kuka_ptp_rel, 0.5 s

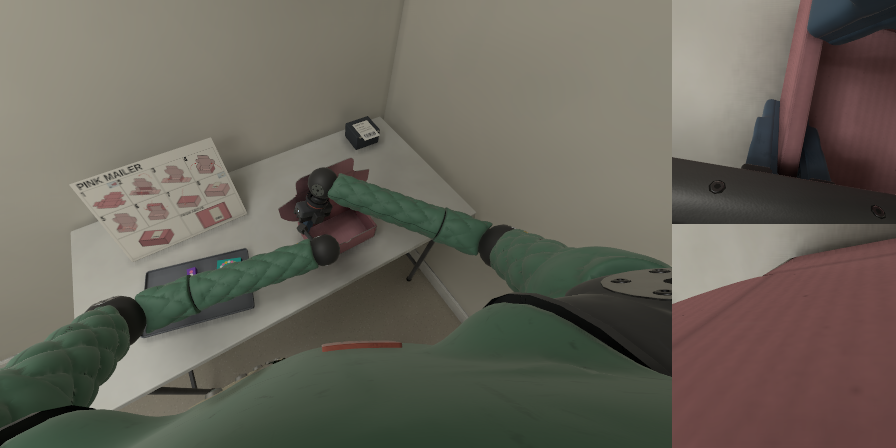R joints 29 31 -57 103 57 -81 38, 612 -29 86, -10 34 -93, 27 -90 -36, 0. L joints 34 23 -84 105 6 -90 98, 561 -36 21, 48 14 -87, 28 -96 0, 9. Torso joints 916. Base. Camera 123 -18 881, 52 -12 -85, -23 -97 0

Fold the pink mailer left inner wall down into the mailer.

R: PTP_REL {A1 1.37, A2 4.65, A3 1.26, A4 6.77, A5 0.39, A6 -4.92, A7 2.58}
L: PTP_REL {A1 -0.09, A2 0.07, A3 -0.04, A4 0.65, A5 -0.14, A6 -0.57, A7 0.06}
L: GRIP(32.2)
SET_torso({t1 1.0})
